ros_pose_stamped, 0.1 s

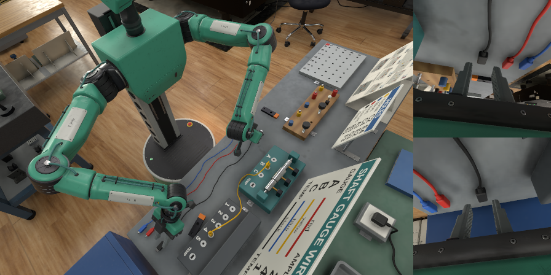R 609 -479 864, 3 -62 -78, 100 2 2, 32. L 598 108 871, -1 62 -78, -100 -2 -1, 32. Base. Camera 903 -407 1726, -45 34 -82, 73 67 -11
right_pose: {position: {x: 0.6094, y: -0.4791, z: 0.8640}, orientation: {x: 0.665, y: 0.670, z: -0.222, w: 0.243}}
right_gripper: {position: 0.0319}
left_pose: {position: {x: 0.5983, y: 0.1076, z: 0.8713}, orientation: {x: -0.675, y: 0.659, z: 0.235, w: 0.233}}
left_gripper: {position: 0.0319}
base: {forward: 0.0000, left: 0.0000, turn_left: 0.000}

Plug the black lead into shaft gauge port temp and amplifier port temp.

right_pose: {position: {x: 0.6110, y: -0.4899, z: 0.8462}, orientation: {x: 0.665, y: 0.670, z: -0.222, w: 0.244}}
left_pose: {position: {x: 0.5973, y: 0.1270, z: 0.8559}, orientation: {x: -0.675, y: 0.659, z: 0.235, w: 0.232}}
